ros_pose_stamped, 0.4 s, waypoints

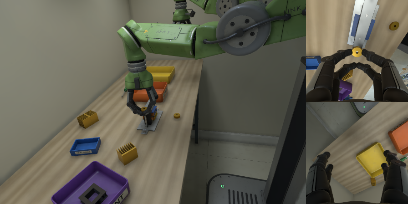R 408 -431 229, 0 0 -100, 55 84 0, 126, tips 18 -74 147, 18 74 147, -18 74 147, -18 -74 147. L 453 111 93, -2 7 -100, -96 -26 0, 19, tips 18 17 146, 18 -18 146, -18 -7 142, -18 6 142. Base. Camera 212 621 435, 32 -81 -49, -95 -31 -11
right_pose: {position: {x: 0.4081, y: -0.4307, z: 0.2289}, orientation: {x: -0.285, y: -0.959, z: -0.001, w: 0.002}}
right_gripper: {position: 0.1261}
right_thumb: {thumb_x: 0.0184, thumb_y: -0.0738, thumb_z: 0.1467}
right_index: {index_x: 0.0184, index_y: 0.0737, index_z: 0.1467}
right_middle: {middle_x: -0.0184, middle_y: 0.0737, middle_z: 0.1467}
right_ring: {ring_x: -0.0184, ring_y: -0.0737, ring_z: 0.1467}
left_pose: {position: {x: 0.4534, y: 0.1114, z: 0.0930}, orientation: {x: -0.794, y: 0.607, z: 0.030, w: 0.022}}
left_gripper: {position: 0.0194}
left_thumb: {thumb_x: 0.0185, thumb_y: 0.0174, thumb_z: 0.1458}
left_index: {index_x: 0.0184, index_y: -0.0180, index_z: 0.1461}
left_middle: {middle_x: -0.0184, middle_y: -0.0068, middle_z: 0.1421}
left_ring: {ring_x: -0.0184, ring_y: 0.0061, ring_z: 0.1422}
base: {forward: 0.0000, left: 0.0000, turn_left: 0.000}

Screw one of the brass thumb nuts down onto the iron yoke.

right_middle: {middle_x: -0.0184, middle_y: 0.0736, middle_z: 0.1467}
left_pose: {position: {x: 0.4650, y: 0.1102, z: 0.0930}, orientation: {x: -0.559, y: 0.829, z: 0.018, w: 0.031}}
left_gripper: {position: 0.0037}
left_thumb: {thumb_x: 0.0185, thumb_y: 0.0001, thumb_z: 0.1388}
left_index: {index_x: 0.0184, index_y: 0.0070, index_z: 0.1351}
left_middle: {middle_x: -0.0184, middle_y: 0.0066, middle_z: 0.1356}
left_ring: {ring_x: -0.0184, ring_y: -0.0074, ring_z: 0.1357}
base: {forward: -0.0001, left: 0.0001, turn_left: 0.000}
